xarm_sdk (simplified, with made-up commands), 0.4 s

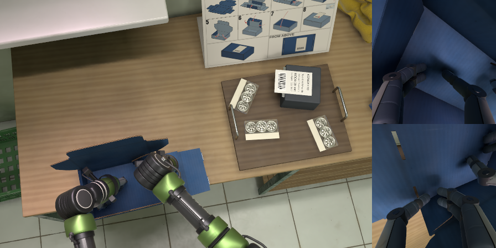R 536 82 31, 26 41 -88, -4 91 41, 13, tips 0 -16 145, 12 15 147, -12 14 146. L 471 200 20, 1 0 -100, 52 -86 1, 30, tips 0 24 145, 12 -23 147, -12 -23 147. Base. Camera 280 0 1354, 27 -4 -96, -17 -98 0
right.set_servo_cartesian([536.2, 81.8, 30.8, 154.9, 14.6, 175.8])
right.set_gripper_position(88)
right.move_thumb(0.0, -16.1, 145.2)
right.move_index(11.5, 14.6, 146.6)
right.move_middle(-11.5, 13.5, 146.3)
left.set_servo_cartesian([470.7, 199.8, 19.7, 179.7, -0.2, 31.0])
left.set_gripper_position(201)
left.move_thumb(0.0, 24.2, 145.5)
left.move_index(11.5, -22.8, 146.6)
left.move_middle(-11.5, -22.6, 146.6)
base.move(0.0, 0.0, 0.0)

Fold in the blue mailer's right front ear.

right.set_servo_cartesian([519.3, 50.2, 29.6, 154.9, 14.6, 175.7])
right.set_gripper_position(104)
right.move_thumb(0.0, -15.7, 144.8)
right.move_index(11.5, 15.0, 146.3)
right.move_middle(-11.5, 17.4, 147.3)
left.set_servo_cartesian([469.6, 200.5, 10.8, 179.2, -0.1, 30.7])
left.set_gripper_position(233)
left.move_thumb(0.0, 24.9, 145.5)
left.move_index(11.5, -26.8, 148.6)
left.move_middle(-11.5, -26.8, 148.4)
